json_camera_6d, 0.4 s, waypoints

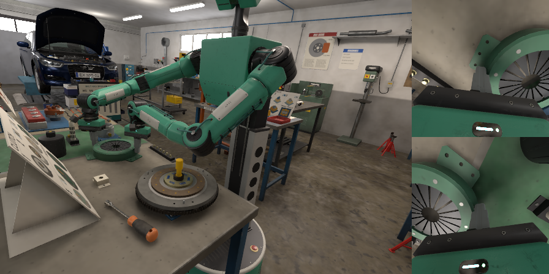R -551 30 1011, -3 95 32, -99 -6 10, 0. L -333 64 990, -13 94 32, -99 -16 7, 0. Base. Camera 445, 9 -94 -33
{"right": {"position": [-0.551, 0.030, 1.011], "rotation": [-0.115, 0.315, -0.942, -0.993, -0.062, 0.100], "gripper": 0.000}, "left": {"position": [-0.333, 0.064, 0.990], "rotation": [-0.115, 0.311, -0.943, -0.985, -0.158, 0.068], "gripper": 0.000}, "base": [0.000, 0.000, 0.000]}

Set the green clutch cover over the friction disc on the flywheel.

{"right": {"position": [-0.533, 0.006, 0.996], "rotation": [-0.104, 0.314, -0.944, -0.994, -0.013, 0.105], "gripper": 0.000}, "left": {"position": [-0.341, 0.030, 0.980], "rotation": [-0.101, 0.312, -0.945, -0.977, -0.211, 0.034], "gripper": 0.000}, "base": [0.000, 0.000, 0.001]}
